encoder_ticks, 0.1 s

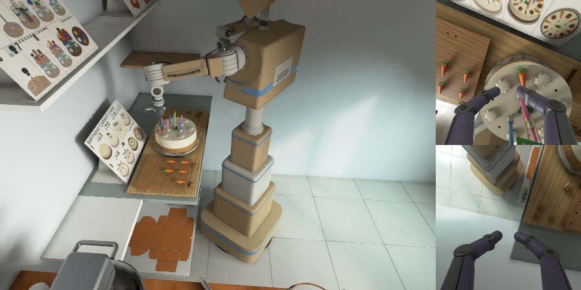R joints 87 23 -95 104 -84 -5 127, 359 -177 1110, 0 1 -100, 72 69 1, 19, tips 0 -18 146, 0 17 146. L joints 79 45 -105 86 -66 -7 -82, 391 356 1016, 1 0 -100, 83 -55 1, 26, tips 0 22 146, 0 -21 146. Torso joints 744. Base. Camera -592 1195 1893, 45 -64 -62, -80 -59 3
3037,2313,963,3230,1093,1994,3490,19,0,-18,146,0,17,146,2942,2559,855,3031,1296,1966,1109,26,0,22,146,0,-21,146,744,0,0,2048

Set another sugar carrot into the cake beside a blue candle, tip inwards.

3037,2313,963,3230,1093,1994,3490,19,0,-18,146,0,17,146,2928,2680,835,3174,1318,1919,1028,26,0,22,146,0,-21,146,744,0,0,2048
